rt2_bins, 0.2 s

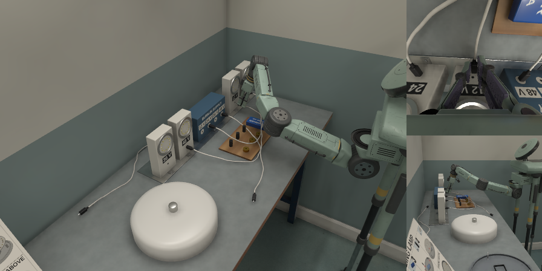R 835 -259 66, 30 -1 -95, 4 100 0, 13. Base. Camera 288 1146 976, 39 -70 -60, -88 -47 -4

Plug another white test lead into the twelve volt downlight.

0 133 127 129 127 123 116 255 128 128 128
